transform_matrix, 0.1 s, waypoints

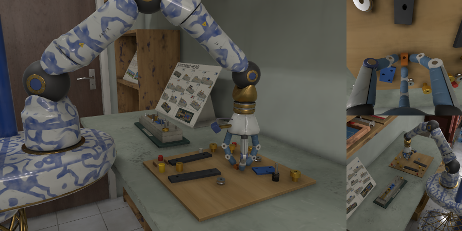R 539 -199 26, 0 0 -100, 55 84 0, 30, tips 0 -23 146, 19 11 146, -20 12 147. Base. Camera 39 -784 351, 42 87 -24, 90 -44 -1
matrix: -0.836 0.548 -0.005 0.539 0.548 0.836 0.002 -0.199 0.005 -0.001 -1.000 0.026; gripper: 0.030; thumb: 0.000 -0.023 0.146; index: 0.019 0.011 0.146; middle: -0.020 0.012 0.147
base: 0.000 0.000 0.000

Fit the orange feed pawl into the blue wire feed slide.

matrix: -0.839 0.543 -0.001 0.539 0.543 0.839 -0.002 -0.198 -0.001 -0.002 -1.000 0.024; gripper: 0.023; thumb: 0.000 -0.018 0.146; index: 0.016 0.009 0.146; middle: -0.016 0.009 0.147
